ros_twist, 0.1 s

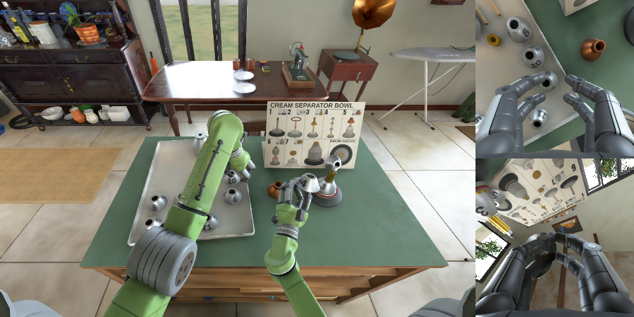R 507 -201 174, 92 -32 23, 18 86 48, 0, tips 18 -4 146, 18 6 146, -18 6 146, -18 -6 146. L 562 -7 159, 23 -14 -96, -46 -89 2, 30, tips 18 23 146, 18 -23 147, -18 -23 146, -18 23 147. Base. Camera 112 -1 694, 70 0 -72, 0 -100 0

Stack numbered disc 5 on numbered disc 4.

right_twist: {linear: {x: 0.000, y: 0.000, z: 0.000}, angular: {x: 0.00, y: 0.00, z: 0.00}}
right_gripper: {position: 0.000}
right_thumb: {thumb_x: 0.000, thumb_y: 0.000, thumb_z: 0.000}
right_index: {index_x: 0.000, index_y: 0.000, index_z: 0.000}
right_middle: {middle_x: 0.000, middle_y: 0.000, middle_z: 0.000}
right_ring: {ring_x: 0.000, ring_y: 0.000, ring_z: 0.000}
left_twist: {linear: {x: -0.033, y: -0.143, z: 0.082}, angular: {x: -0.31, y: 0.22, z: -0.49}}
left_gripper: {position: 0.029}
left_thumb: {thumb_x: 0.000, thumb_y: 0.000, thumb_z: 0.000}
left_index: {index_x: 0.000, index_y: 0.000, index_z: 0.000}
left_middle: {middle_x: 0.000, middle_y: 0.000, middle_z: 0.000}
left_ring: {ring_x: 0.000, ring_y: 0.000, ring_z: 0.000}
cmd_vel: {linear: {x: 0.000, y: 0.000}, angular: {z: 0.00}}
